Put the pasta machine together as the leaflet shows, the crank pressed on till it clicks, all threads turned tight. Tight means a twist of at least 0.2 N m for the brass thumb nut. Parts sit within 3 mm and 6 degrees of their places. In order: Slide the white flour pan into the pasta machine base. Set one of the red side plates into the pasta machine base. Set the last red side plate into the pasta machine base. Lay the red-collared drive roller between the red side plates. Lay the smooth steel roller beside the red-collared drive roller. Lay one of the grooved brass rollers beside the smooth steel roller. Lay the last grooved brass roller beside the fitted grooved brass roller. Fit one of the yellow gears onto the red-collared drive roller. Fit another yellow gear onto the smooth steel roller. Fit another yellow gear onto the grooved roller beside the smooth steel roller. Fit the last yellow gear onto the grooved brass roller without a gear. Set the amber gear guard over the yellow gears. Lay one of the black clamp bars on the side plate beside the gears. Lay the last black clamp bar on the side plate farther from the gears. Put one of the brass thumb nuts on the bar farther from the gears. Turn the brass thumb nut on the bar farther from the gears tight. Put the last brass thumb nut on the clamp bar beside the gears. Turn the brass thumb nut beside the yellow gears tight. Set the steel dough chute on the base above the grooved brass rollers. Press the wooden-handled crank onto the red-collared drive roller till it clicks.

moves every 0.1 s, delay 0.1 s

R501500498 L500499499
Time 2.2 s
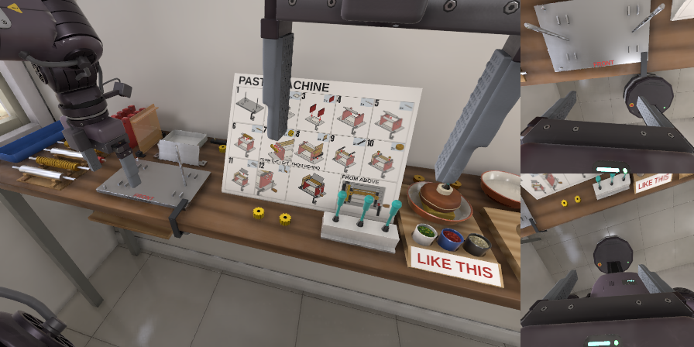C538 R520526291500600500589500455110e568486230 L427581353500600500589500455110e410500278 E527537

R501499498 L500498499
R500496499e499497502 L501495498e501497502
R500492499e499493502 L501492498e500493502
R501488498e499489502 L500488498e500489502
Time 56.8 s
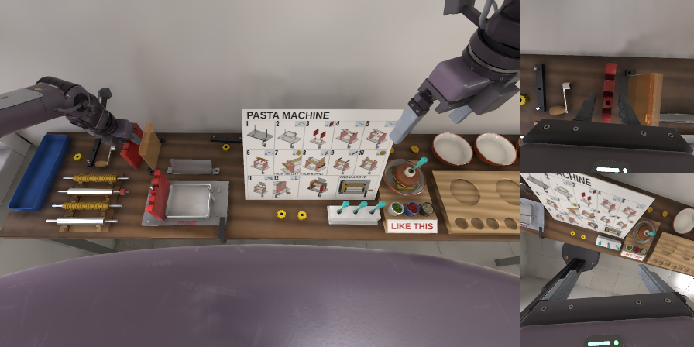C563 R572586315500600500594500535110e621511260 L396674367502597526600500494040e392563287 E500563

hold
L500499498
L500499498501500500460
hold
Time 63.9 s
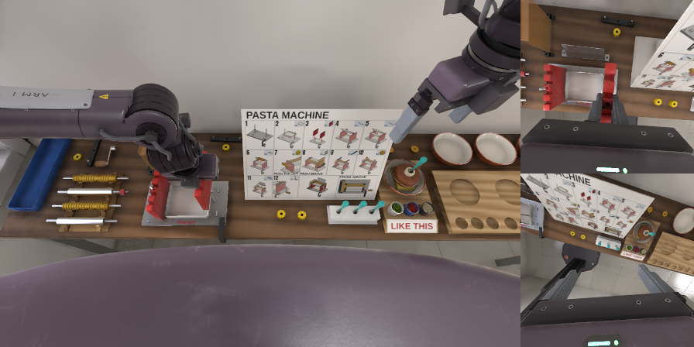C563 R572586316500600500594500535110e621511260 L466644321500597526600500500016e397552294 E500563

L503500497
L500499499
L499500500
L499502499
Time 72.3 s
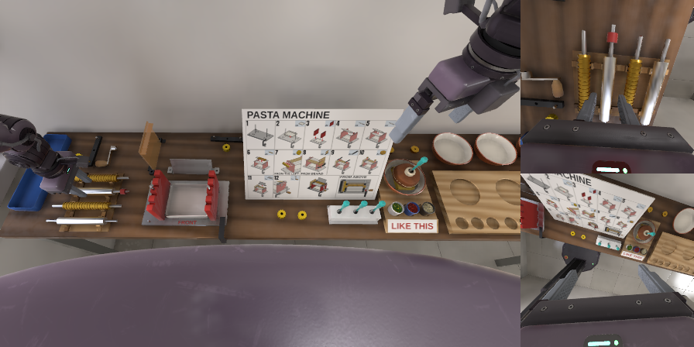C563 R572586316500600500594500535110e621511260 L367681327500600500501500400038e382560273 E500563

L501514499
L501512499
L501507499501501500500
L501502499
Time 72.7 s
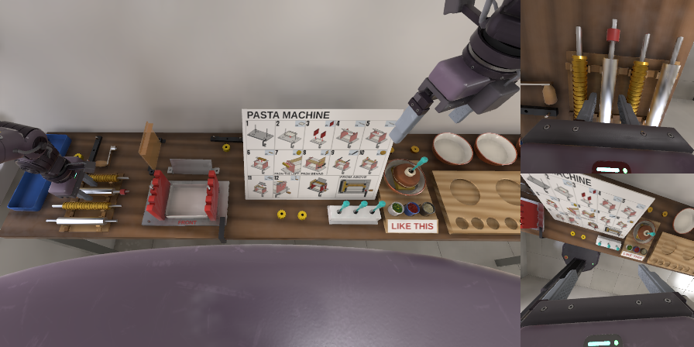C563 R572586316500600500594500535110e621511260 L367687327500600500500500400038e384564275 E500563

hold
hold
L500499499500500500462
hold
hold
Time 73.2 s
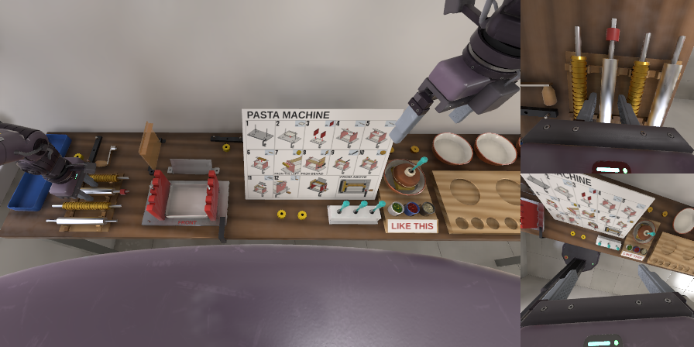C563 R572586316500600500594500535110e621511260 L367687327500600500500500400038e384564275 E500563

hold
hold
hold
L501494498
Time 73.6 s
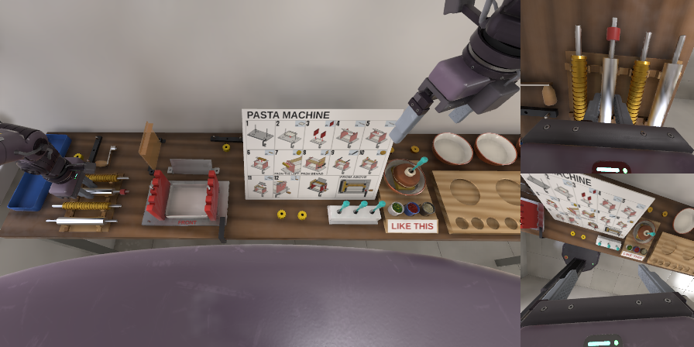C563 R572586316500600500594500535110e621511260 L367687327500600500500500400023e384564275 E500563

L501486498
L501477499
L502472500
L502465499
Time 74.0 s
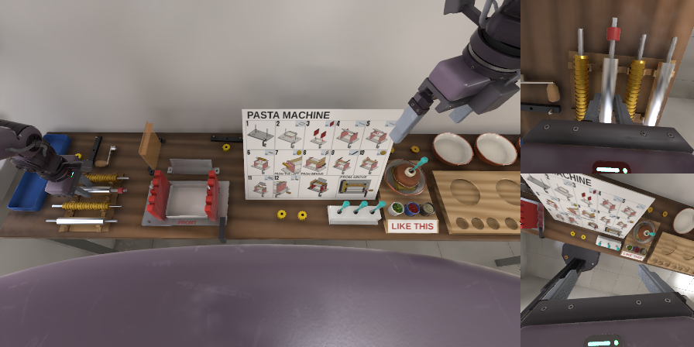C563 R572586315500600500594500535110e621511260 L367681327500600501500501400023e381559271 E500563

L502456498
L510456492
L524464483
L534476475
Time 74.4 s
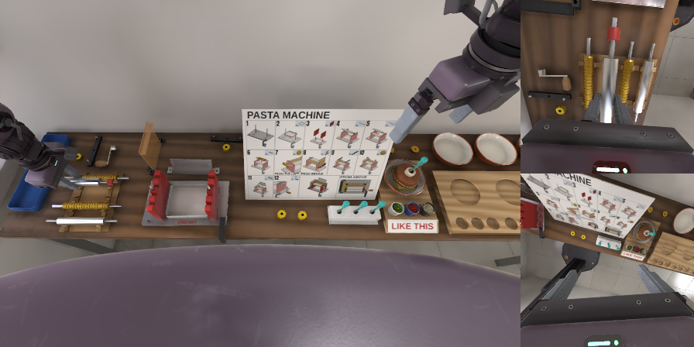C563 R572586315500600500594500535110e621511260 L371663325500600501500501400023e375552260 E500563

L540487471
L542495469
L543496470
L543496471501500500500
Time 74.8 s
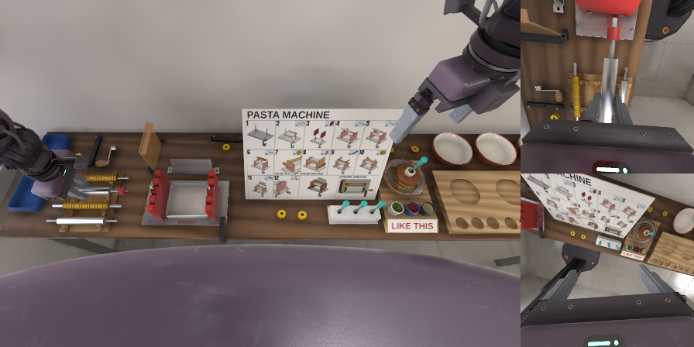C563 R572586316500600500594500535110e621511260 L388659313500600501500501400023e373551249 E500563

L543497470503500500500
L544496476507500500500
L547495488512500499500
L550495499515500499500
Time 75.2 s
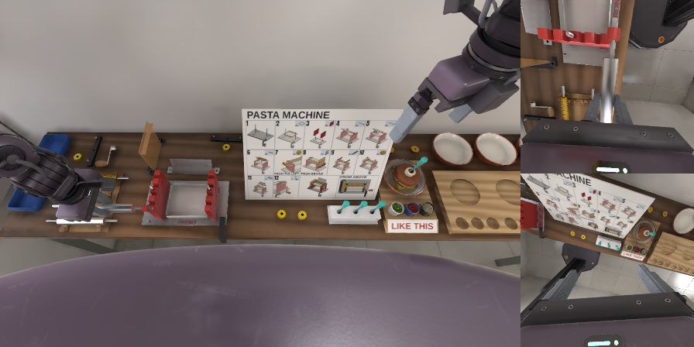C563 R572586316500600500594500535110e621511260 L407657302499600509500509400023e372551241 E500563

L551495507516500499500
L551494512516500500500
L551494513516500500500
L550496511516501499500e507507534
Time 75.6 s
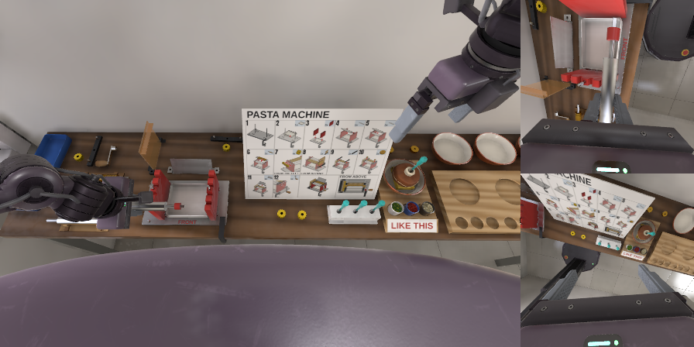C563 R572586316500600500594500535110e621511261 L429655307499594533500533406023e373553250 E500563

L546500510515501499500e510510538
L533506508511500500500e510515532
L515516501505500500500e507516516
L502515499e503511503
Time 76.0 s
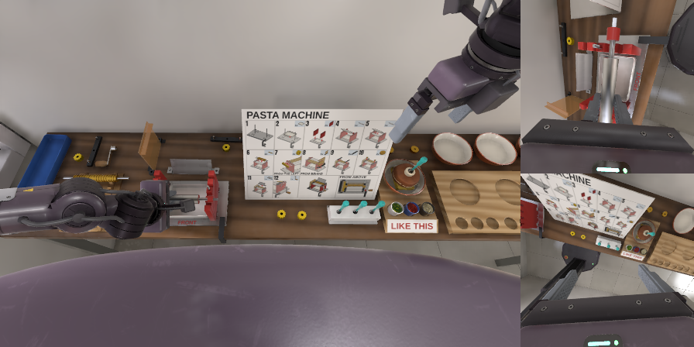C563 R572586316500600500594500535110e621511260 L446657310500587550500550413023e376559262 E500563

L498507499
hold
hold
hold
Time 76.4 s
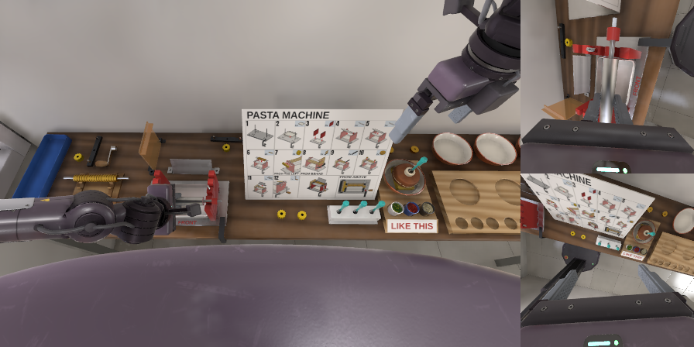C563 R572586316500600500594500535110e621511261 L446661311500587550500550413023e377560262 E500563

hold
L500500499
L500502498
L500503498
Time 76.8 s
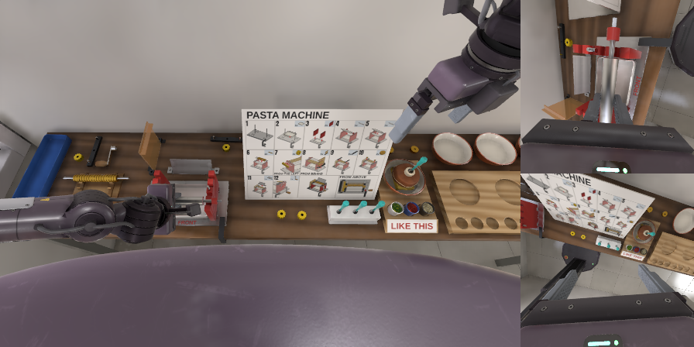C563 R572586316500600500594500535110e621511260 L446661311500587550500550413023e376560262 E500563

L499503499
L500504499
L500504498
L500504498
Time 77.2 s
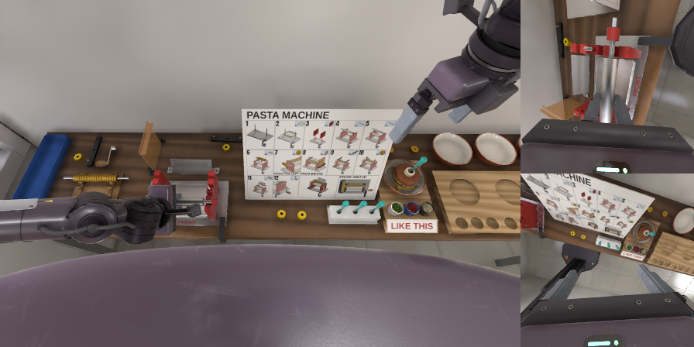C563 R572586316500600500594500535110e621511260 L446663311500587550500550413023e377561263 E500563

L500504499
L500504499
L500503498
L500503498
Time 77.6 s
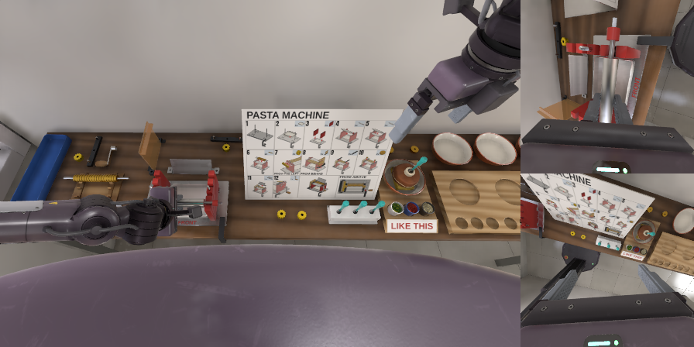C563 R572586316500600500594500535110e621511260 L446665311500587550500550413023e377562264 E500563

L500504498
L500503499
L500502499
L500500499
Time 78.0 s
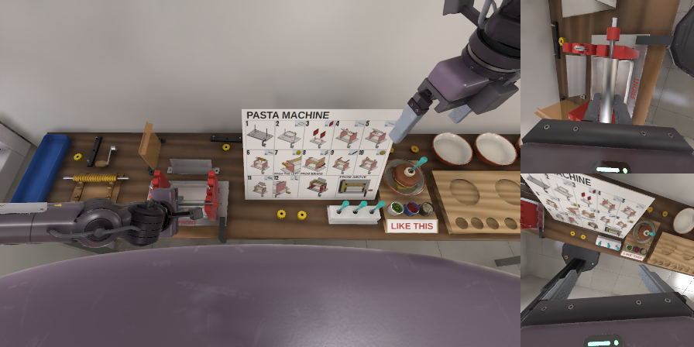C563 R572586316500600500594500535110e621511260 L446667311500587550500550413023e378563265 E500563

hold
hold
L500500499500500500510
L500500499500500500509
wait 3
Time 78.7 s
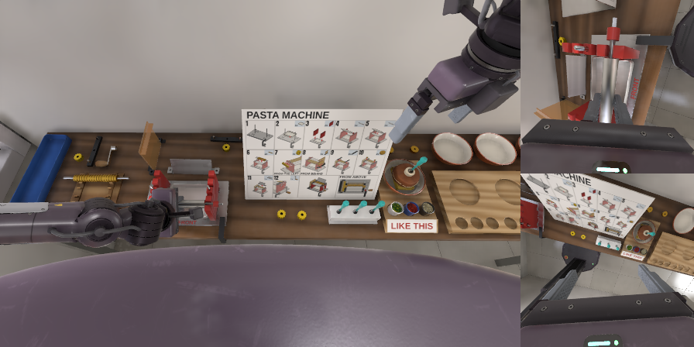C563 R572586316500600500594500535110e621511261 L446667311500587550500550413030e378563265 E500563

hold
L500494497
L500485494
L500477494499500500506
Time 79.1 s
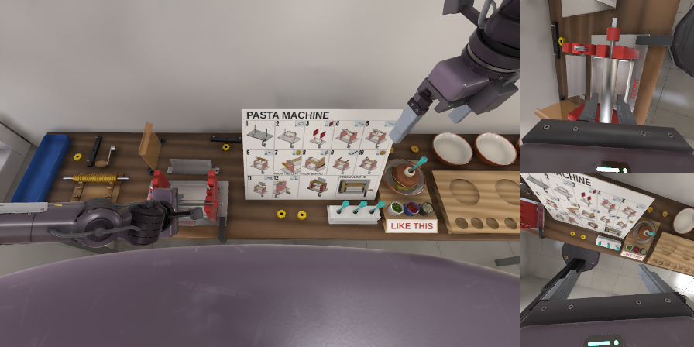C563 R572586316500600500594500535110e621511260 L446665310500587550500550413032e377562263 E500563

L500470493495500500500
L490474494491500500500
L472487495487500501500
L457500495485500501500
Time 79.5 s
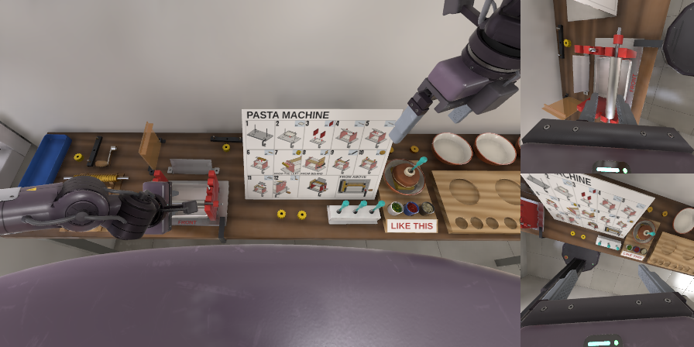C563 R572586316500600500594500535110e621511261 L443654308500591542499542409038e374556257 E500563

L450509495484499500500
L448513494484499500500
L448515494485500500500
L449514495486500500500
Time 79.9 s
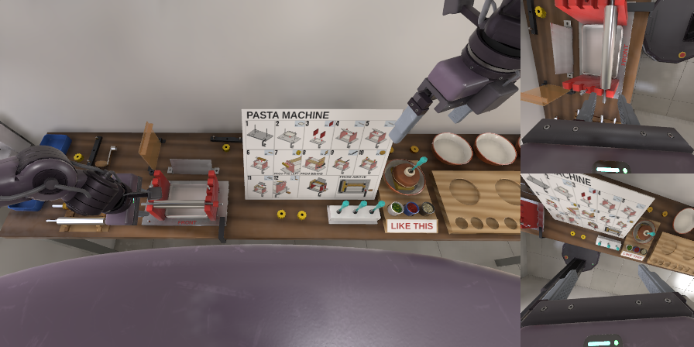C563 R572586316500600500594500535110e621511261 L422659306500598519500519402038e373553249 E500563

L450514495485500501500
L450513496488500501500
L450513497
L449513497
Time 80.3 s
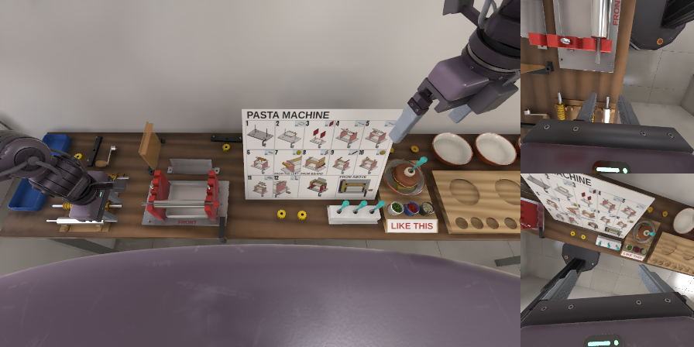C563 R572586316500600500594500535110e621511260 L399665304500600500500500400038e372553248 E500563

L449513497
L451513498
L452513499
L462513499
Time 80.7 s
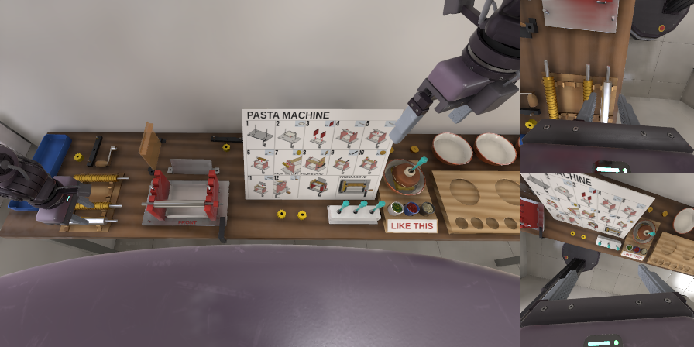C563 R572586316500600500594500535110e621511261 L377671304500600500500500400038e373553247 E500563

L478514500
L491511500
L498504499
hold
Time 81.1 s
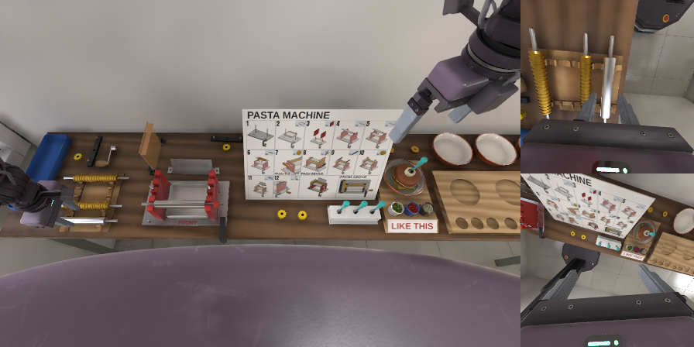C563 R572586316500600500594500535110e621511260 L367677303500600500500500400038e373555249 E500563

hold
hold
hold
hold
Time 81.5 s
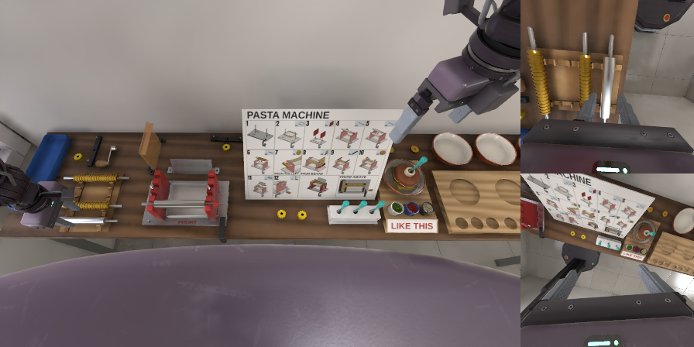C563 R572586316500600500594500535110e621511261 L367677303500600500500500400038e373555250 E500563

hold
L502499500
hold
hold
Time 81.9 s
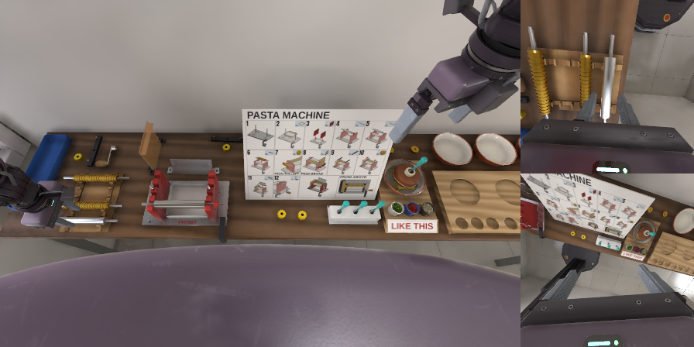C563 R572586316500600500594500535110e621511260 L368677304500600500500500400038e373555250 E500563

hold
L501507499e501501510
L501516499
L500517500
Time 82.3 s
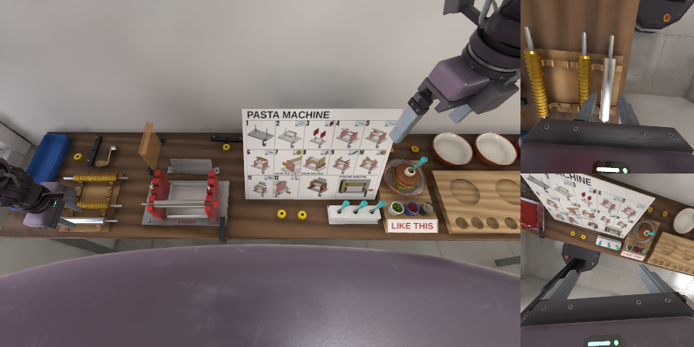C563 R572585316500600500594500535110e621511261 L368680304500600500500500400038e374555253 E500563

L501516498500499500500
L501512498
L501510498
L501505499
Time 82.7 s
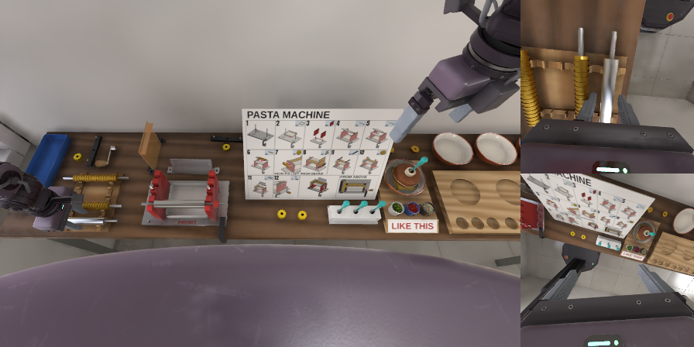C563 R572585316500600500594500535110e621511260 L368687303500600500501500400038e375558256 E500563

hold
hold
L501499499500500500462
hold
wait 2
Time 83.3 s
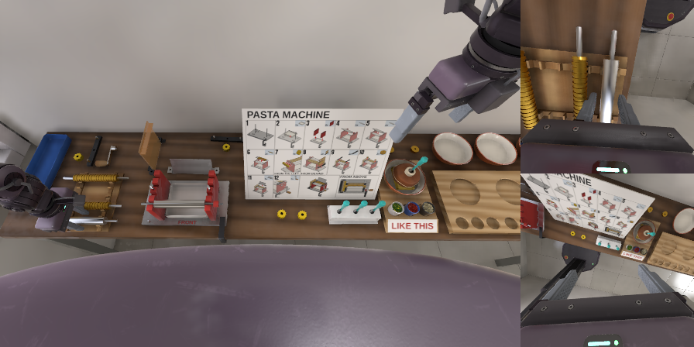C563 R572585316500600500594500535110e621511260 L368687304500600500501500400029e375558257 E500563

hold
hold
L501494499
L501485499
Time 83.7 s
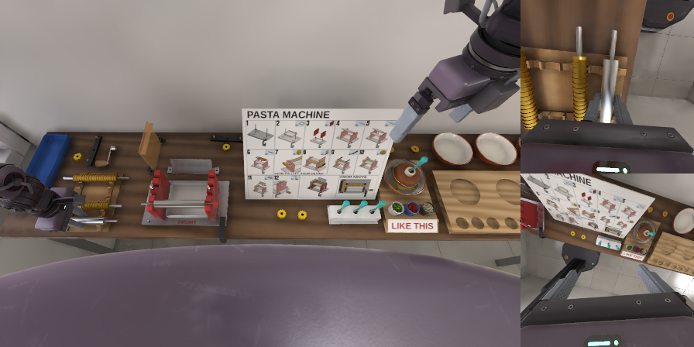C563 R572585316500600500594500535110e621511260 L368687304500600500501500400023e375558257 E500563

L506479498499500500500
L515477495497500500500
L527477492494500500500
L540478488491500500500
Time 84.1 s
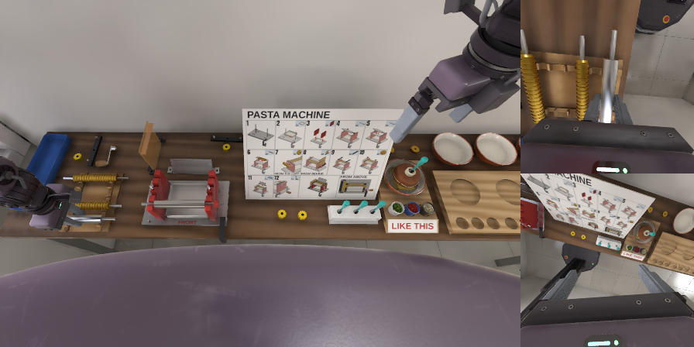C563 R572585316500600500594500535110e621511260 L372678302500600497501497400023e374555252 E500563

L548479486489500500500
L550478486489500500500
L550478488489500500500
L550478491488500500500
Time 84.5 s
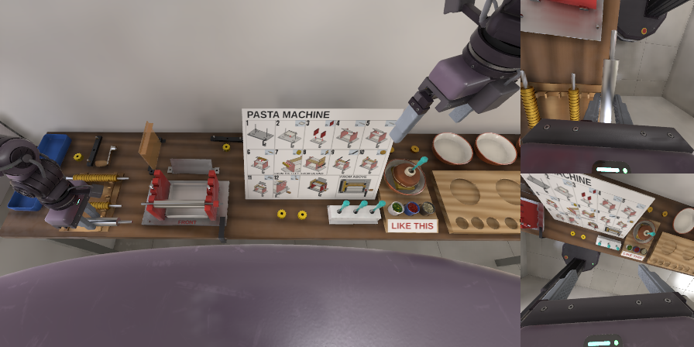C563 R572585316500600500594500535110e621511260 L392669297500598481501481402023e374555256 E500563

L550478498488501500500e513504538
L550478505488500499500e519500548
L549478513488500499500e526494555
L546479519488500500500e534488558
